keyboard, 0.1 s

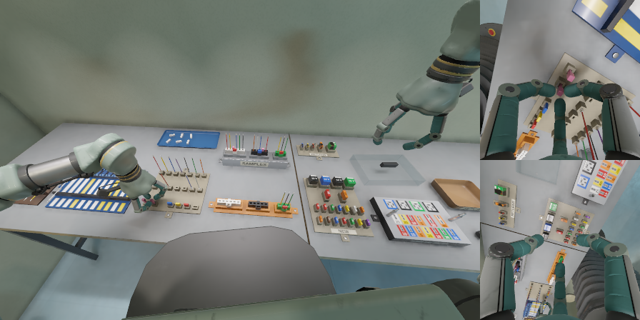R 390 278 328, 0 100 0, -28 0 -96, 58, tips 0 -37 146, 32 19 147, -32 18 147. L -308 525 282, 0 100 0, -82 0 57, 16, tips 0 16 133, 14 -8 133, -14 -8 133. Base. Camera 567, 0 74 67, 100 0 0

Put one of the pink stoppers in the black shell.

L> d1 f1 x10
